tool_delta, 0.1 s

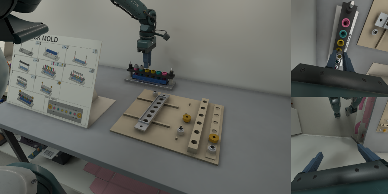R 61 -68 -116, 0 100 0, 8 0 100, 110. L 7 326 800, 0 100 0, -40 0 -92, 21. Base. Camera 425, 0 54 84, 100 0 0

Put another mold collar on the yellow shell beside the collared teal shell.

R500500500 L499498500500500500489 B500500500
